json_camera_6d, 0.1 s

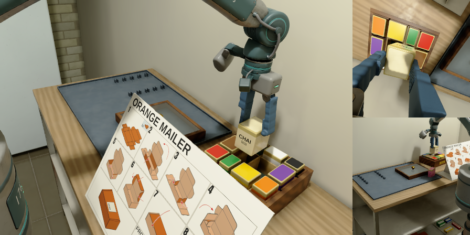R 186 10 755, -5 86 51, -64 -42 64, 57. Base. Camera 565, 4 -86 -51
{"arm": {"position": [0.186, 0.010, 0.755], "rotation": [-0.763, 0.298, -0.573, -0.644, -0.417, 0.641], "gripper": 0.057}, "base": [0.000, 0.000, 0.000]}

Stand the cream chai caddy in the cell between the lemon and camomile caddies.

{"arm": {"position": [0.215, 0.028, 0.740], "rotation": [-0.766, 0.300, -0.569, -0.642, -0.411, 0.647], "gripper": 0.047}, "base": [0.000, 0.000, 0.000]}
